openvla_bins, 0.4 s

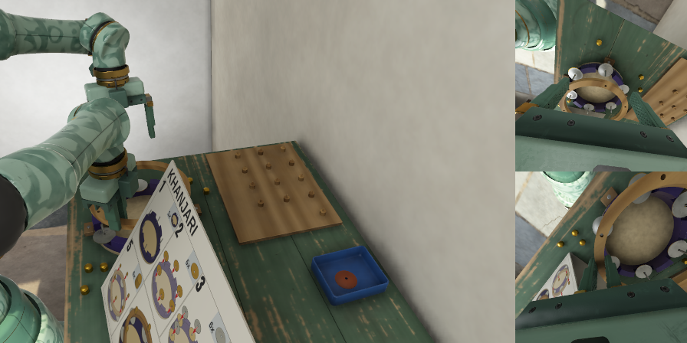R -261 90 795, -6 78 62, 22 -59 77, 15. L -290 -74 917, 3 89 46, 90 -23 38, 110. Base. Camera 676, 6 -78 -62

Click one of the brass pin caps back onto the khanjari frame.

126 139 141 129 125 128 0 128 128 128 128 128 128 255 128 128 128
